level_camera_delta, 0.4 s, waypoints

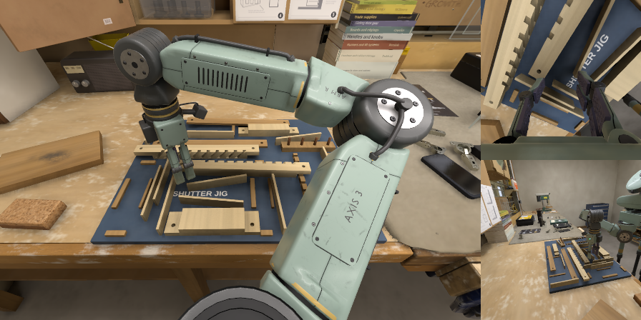R -147 350 343, 0 100 1, 53 1 -85, 58. Base. Head 0 44. Camera 431, 0 69 72, 100 0 0

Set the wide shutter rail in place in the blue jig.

R570502392499557500500 B500500500 E500500
